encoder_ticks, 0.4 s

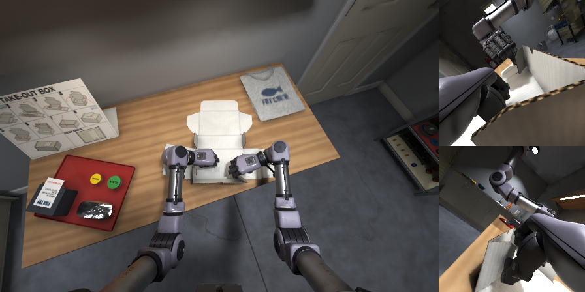R joints 9 0 88 74 -109 -89, 371 -59 59, -17 55 -82, -26 78 57, 10, tips 15 18 109, 22 42 64, 5 44 74, -11 40 66, -27 37 60. L joints 7 -10 89 46 -87 -83, 432 28 10, 5 -33 -94, -9 94 -33, 4, tips 14 -24 107, 22 -42 64, 5 -44 74, -11 -40 67, -27 -37 60. Torso joints 601. Base. Head 0 69. Camera 217 0 809, 37 0 -93, 0 -100 0
2152,2051,3052,2885,805,1039,10,15,18,109,22,42,64,5,44,74,-11,40,66,-27,37,60,2124,1932,3057,2569,1053,1104,4,14,-24,107,22,-42,64,5,-44,74,-11,-40,67,-27,-37,60,601,0,0,2048,2048,2829

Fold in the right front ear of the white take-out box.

2097,2012,3121,2855,772,1050,9,15,19,109,21,42,64,5,44,74,-11,40,66,-27,37,60,2127,1954,3000,2639,1075,1066,9,15,-18,108,21,-41,64,5,-43,74,-11,-40,67,-27,-37,59,599,0,0,2048,2050,2829
